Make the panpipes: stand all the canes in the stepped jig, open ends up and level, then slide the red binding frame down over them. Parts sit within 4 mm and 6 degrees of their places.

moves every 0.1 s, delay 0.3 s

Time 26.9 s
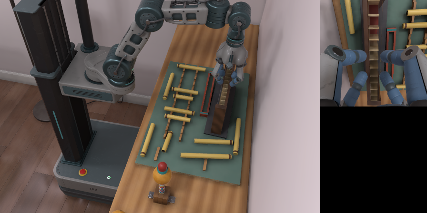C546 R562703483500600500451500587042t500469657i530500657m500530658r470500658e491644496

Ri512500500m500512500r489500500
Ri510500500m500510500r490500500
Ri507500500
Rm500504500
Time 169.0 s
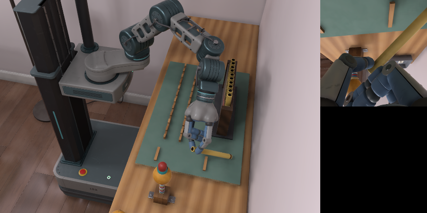C546 R530719414486575435556452432012t500488657i477500594m500520659r517500622e504653512

R522472512478477504500
R527465523480479503500
R530461531482481503500
R530461536485484504500
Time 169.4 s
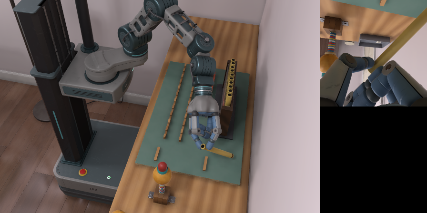C546 R538710414507551414576442472012t500488657i477500594m500520659r517500622e498648523

R530463541488487504500e489494533
R529467545490489505500
R527470548491490507500
R524473550491491509500
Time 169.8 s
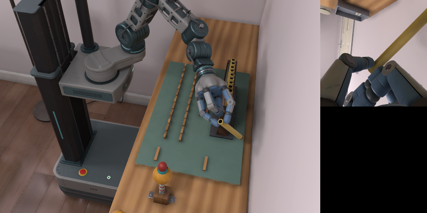C546 R549695427524534409582443501012t500488657i477500594m500520659r517500622e493645533

R520474552491491510500
R517474554491491511500
R515473554492492510500
R514473554492493509500
